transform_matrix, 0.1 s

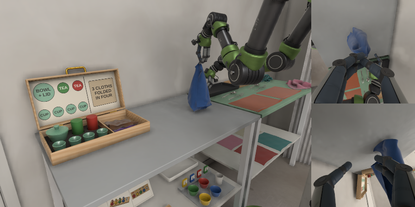R 634 -133 957, 0 67 -74, -98 14 13, 53, tips 0 -36 146, 12 34 147, -12 34 146. L 550 -11 1154, 18 -11 -98, 96 -20 20, 0, tips 0 1 144, 12 -5 147, -12 -2 146. Base. Camera -183 898 1290, 74 -58 -32, -62 -78 -1
right matrix: -0.197 -0.980 -0.004 0.634 -0.730 0.144 0.669 -0.133 -0.655 0.134 -0.744 0.957; gripper: 0.053; thumb: 0.000 -0.036 0.146; index: 0.012 0.034 0.147; middle: -0.012 0.034 0.146
left matrix: 0.213 0.960 0.183 0.550 0.975 -0.196 -0.105 -0.011 -0.065 0.201 -0.977 1.154; gripper: 0.000; thumb: 0.000 0.001 0.144; index: 0.012 -0.005 0.147; middle: -0.012 -0.002 0.146
base: 0.000 0.000 0.000

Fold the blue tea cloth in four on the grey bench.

right matrix: -0.161 -0.987 -0.002 0.629 -0.736 0.118 0.667 -0.109 -0.658 0.109 -0.745 0.951; thumb: 0.000 -0.035 0.146; index: 0.012 0.034 0.146; middle: -0.012 0.035 0.146
left matrix: 0.211 0.960 0.182 0.551 0.975 -0.194 -0.106 -0.011 -0.067 0.200 -0.977 1.154; thumb: 0.000 -0.019 0.131; index: 0.012 0.015 0.137; middle: -0.012 0.014 0.137
